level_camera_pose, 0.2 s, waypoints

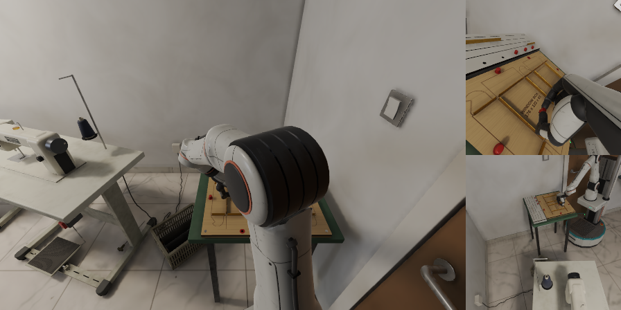R 6 611 547, 0 100 1, 98 0 18, 0, tips 24 52 154, 26 81 155, 9 63 89, -14 60 80, -31 59 72. Base. Head -23 36. Camera 1473, 0 59 81, 100 0 0
R502653387500600501598500518000t500500500i500500500m500500500r500500500l500500500 B500500500 E500500

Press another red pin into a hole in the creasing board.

R505653374500600500598500518000t504520489i504481489l501500500
